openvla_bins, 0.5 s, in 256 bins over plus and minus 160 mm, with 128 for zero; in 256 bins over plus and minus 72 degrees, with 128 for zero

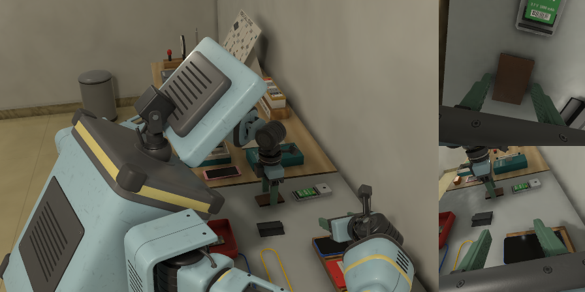R 292 183 1220, -19 -1 98, 97 -16 19, 66. L 154 149 1513, 3 87 49, 26 47 -84, 62. Base. Camera 897, -4 -87 -49

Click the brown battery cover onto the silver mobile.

128 128 128 128 128 128 154 128 133 131 128 128 128 145 128 128 128
